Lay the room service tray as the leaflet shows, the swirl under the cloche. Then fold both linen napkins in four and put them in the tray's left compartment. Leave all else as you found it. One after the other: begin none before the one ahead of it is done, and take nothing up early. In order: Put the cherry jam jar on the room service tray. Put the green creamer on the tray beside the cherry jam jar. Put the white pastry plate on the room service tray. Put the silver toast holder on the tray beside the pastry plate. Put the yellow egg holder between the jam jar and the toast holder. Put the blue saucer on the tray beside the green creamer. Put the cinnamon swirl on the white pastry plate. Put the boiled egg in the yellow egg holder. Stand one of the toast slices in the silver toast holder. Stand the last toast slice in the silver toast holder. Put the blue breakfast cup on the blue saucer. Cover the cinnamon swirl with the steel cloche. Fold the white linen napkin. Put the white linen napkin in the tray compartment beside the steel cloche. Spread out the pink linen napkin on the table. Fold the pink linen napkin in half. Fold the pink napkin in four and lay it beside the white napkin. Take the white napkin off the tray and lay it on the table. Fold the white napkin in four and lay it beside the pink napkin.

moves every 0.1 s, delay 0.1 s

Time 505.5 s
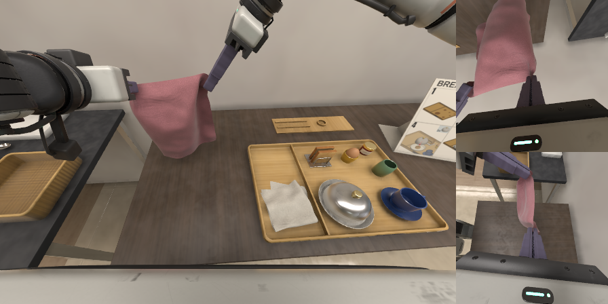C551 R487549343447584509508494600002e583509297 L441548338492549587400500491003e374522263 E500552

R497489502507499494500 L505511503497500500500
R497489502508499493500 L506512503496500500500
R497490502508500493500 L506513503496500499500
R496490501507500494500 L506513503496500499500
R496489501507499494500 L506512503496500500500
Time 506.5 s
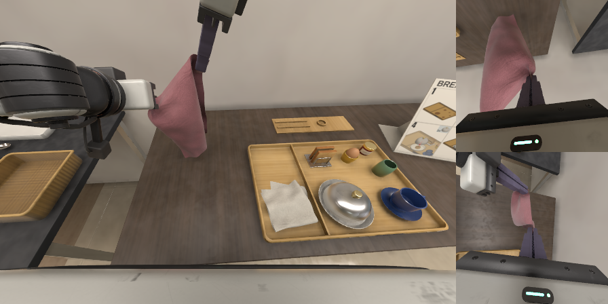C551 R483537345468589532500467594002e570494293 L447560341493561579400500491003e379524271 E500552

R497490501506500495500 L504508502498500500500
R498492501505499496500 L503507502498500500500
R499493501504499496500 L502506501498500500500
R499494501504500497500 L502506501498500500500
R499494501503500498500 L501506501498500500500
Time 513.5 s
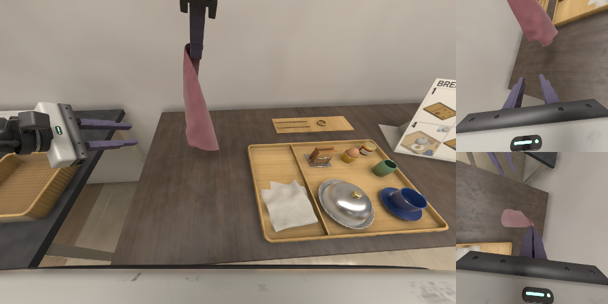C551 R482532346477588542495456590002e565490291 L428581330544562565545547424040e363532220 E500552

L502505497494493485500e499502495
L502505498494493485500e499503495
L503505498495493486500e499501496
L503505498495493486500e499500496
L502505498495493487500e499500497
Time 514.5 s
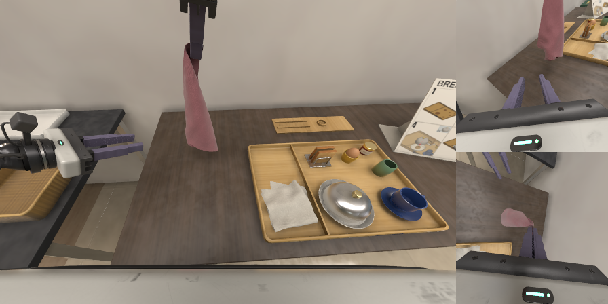C551 R482531346477588542495456590002e565489291 L430586328555551566575504434040e363533217 E500552

L500501499499499497500
hold
L500500500
hold
hold
R500500500501497498500
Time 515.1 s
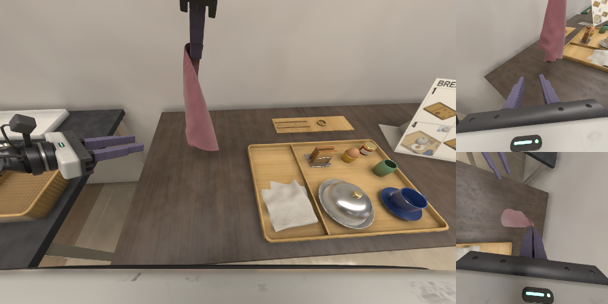C551 R482531346477588542495456590002e565489291 L430586328556549566576500435040e363533217 E500552

R500500500502494496500
R499500501503492495500
R499500501503490494500
R500500501504489493500
R500500501504488493500
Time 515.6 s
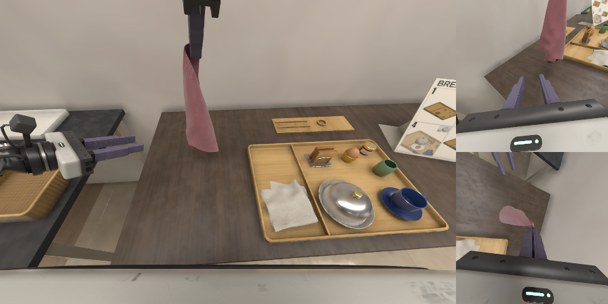C551 R482531346478588543479453586002e564489291 L430586328556549566576500435040e363533217 E500552

R500500501504488492500
R500500501504488492500
R499500501505488493500
R499500501505487493500
R500500501504487492500
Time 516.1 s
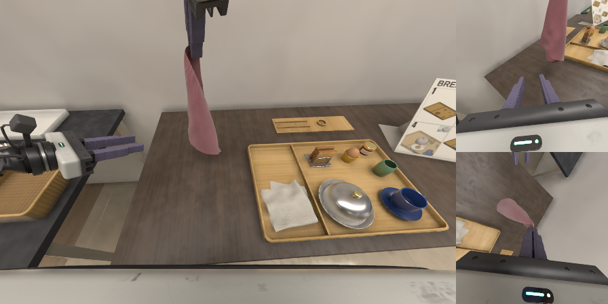C551 R481531347481587546451451572002e563489291 L430586328556549566576500435040e363533217 E500552

R499500501504488492500
R499500501504488493500
R499500500504488493500
R499500501504488493500
R499500501504488492500
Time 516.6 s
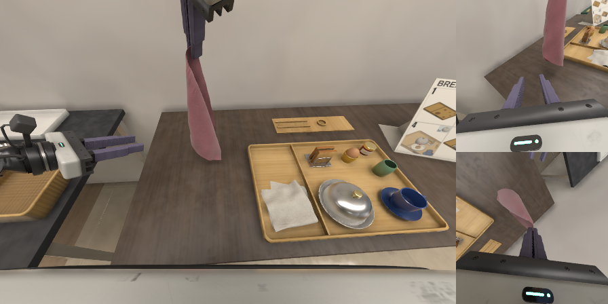C551 R481531347482586549429454554002e562490291 L430586328556549566576500435040e363533217 E500552

R499500501504488492500
R499500501505488493500
R500500501505487493500
R500500501504487492500
R499500501504488492500
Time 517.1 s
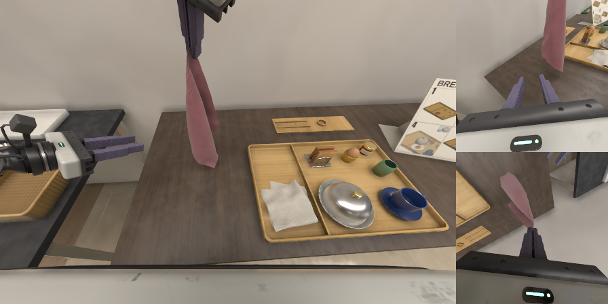C551 R481531348482584551414461533002e562490291 L430586328556549566576500435040e363533217 E500552

R498500501504488493500
R499500501504488493500
R500500501504488492500
R499500501504488492500
R498500501504488493500
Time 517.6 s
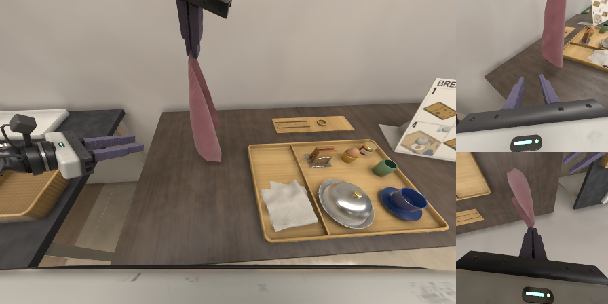C551 R480532348482582554404473510002e562490291 L430586328556549566576500435040e363533217 E500552

R499500501505488493500
R500499501505487492500
R499499501504488492500
R498500501504489493500
R499500500504489494500
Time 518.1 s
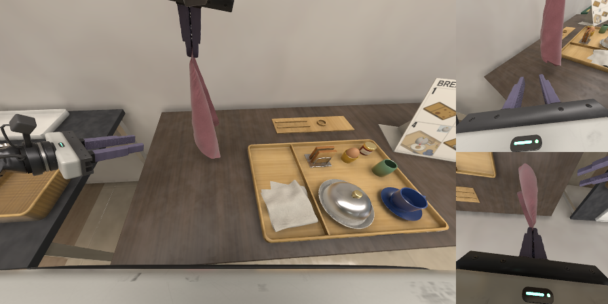C551 R479531349481580556402487485002e563490291 L430586328556549566576500435040e363533217 E500552

R500500500503490494500
R500500501503492495500
R499500501502493496500
R499500501502494496500
R499500500502495497500
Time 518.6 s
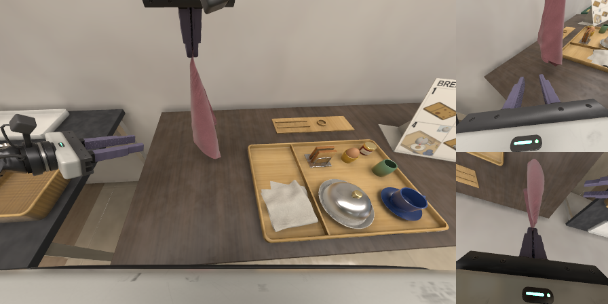C551 R479531349479579558405498469002e564490291 L430586328556549566576500435040e363533217 E500552

hold
hold
hold
hold
hold
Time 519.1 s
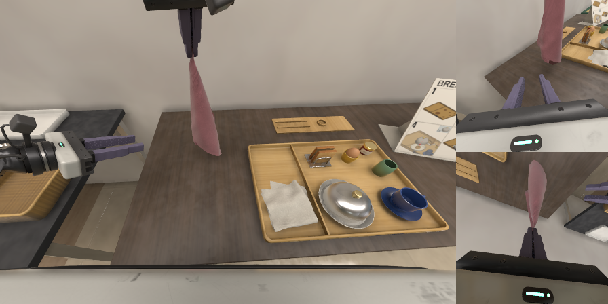C551 R479531349479579558406500466002e564490291 L430586328556549566576500435040e363533217 E500552

hold
hold
hold
hold
hold
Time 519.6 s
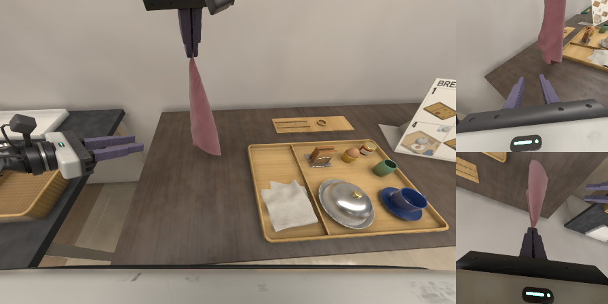C551 R479531349479579558406500466002e564490291 L430586328556549566576500435040e363533217 E500552

hold
hold
hold
hold
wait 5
R500500496500498500500 L501500500500503501500
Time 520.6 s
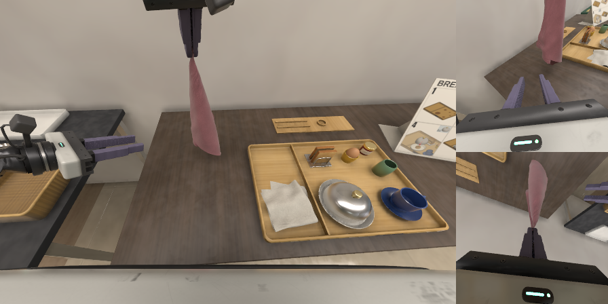C551 R479531349479579558406500466002e564490291 L430586328556549566576500435040e363533217 E500552

R500500492500495500500 L502500500500507501500
R500500490500494500500 L503500500499510501500
R499500488499493500500e509498498 L503500499499512501500
R498500486499492500500 L503499499500513502500
R499500484500491500500 L503499499500514502500
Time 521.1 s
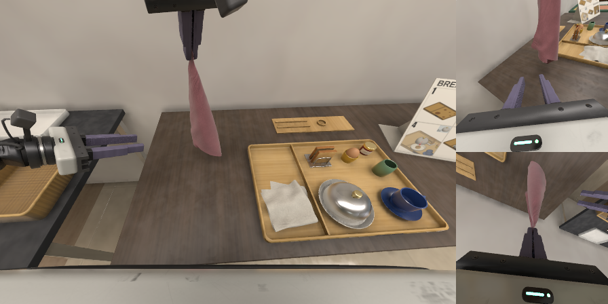C551 R478532343472579555411500455002e569490291 L432586328567551554562501422040e363534222 E500552

R500501483500490500500 L503499499499515502500
R499501483500490500500 L503499499500515502500
R498501482499490500500 L502499499500514502500
R499501482499490499500 L502500499499514502500
R499501482500490499500 L502500499499515501500
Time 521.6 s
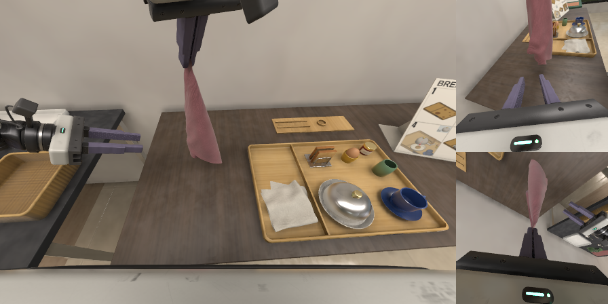C551 R478532334464579550419500441002e576492291 L433586327576554536541503409040e363534233 E500552

R499501482500490500500 L502499499500515501500
R499501482499490500500 L502499499500514502500
R499500482499489500500 L502500498499514502500e505497525
R499500482500489500500 L501500498499515502500
R500501482500490500500 L501500499500515502500
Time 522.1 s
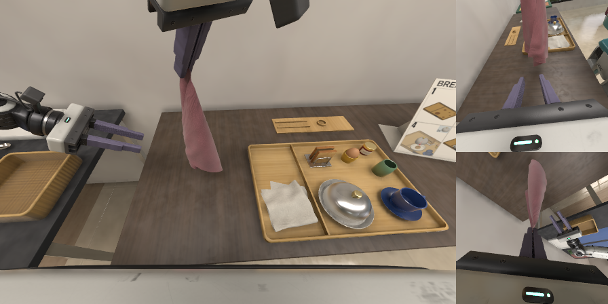C551 R478533324455579541433500426002e582495291 L434586326582556512514502401040e366534246 E500552

R500501482500491500500 L501500499500514502500
R499501483500491500500 L501500499499514502500
R499500485499491500500 L501499499499514502500
R499501486499492500500 L500499499500514502500
R500500487500493500500 L500500499500513502500e511496523
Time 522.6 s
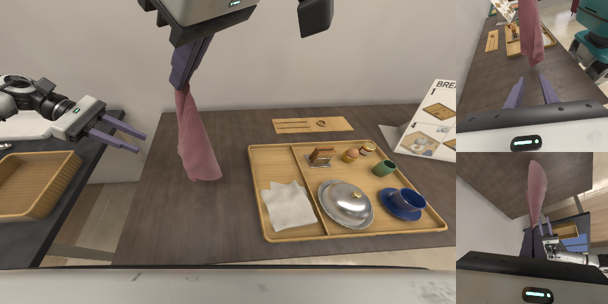C551 R478533315448579533446500416002e585498291 L434585326580559490486501401040e371534260 E500552

R500500488500493500500 L500500499500512502500
R500501490500494500500 L500499499500510502500
R499501491500495500500 L500500499500508501500
R499500492500496500500 L500500499500507501500
R500500494499497500500 L500500500500506501500
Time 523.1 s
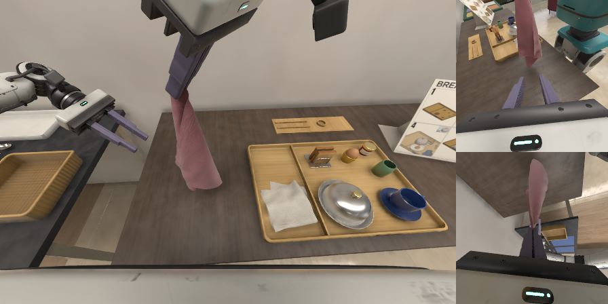C551 R477533309445579527456500410002e587499292 L434585325574561473466501406040e377533269 E500552

R500500497
R500500499500499500500 L500500500
hold
hold
hold
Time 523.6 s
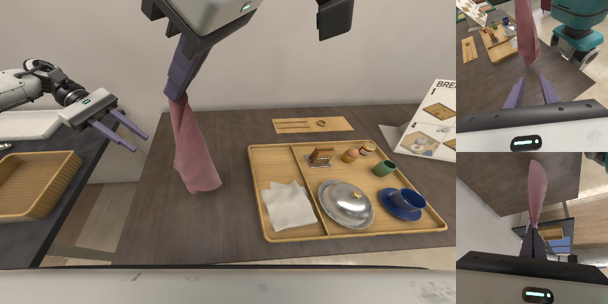C551 R477533308444579526458500409002e587500292 L434585325573562471463501407040e378533270 E500552

hold
hold
hold
hold
hold
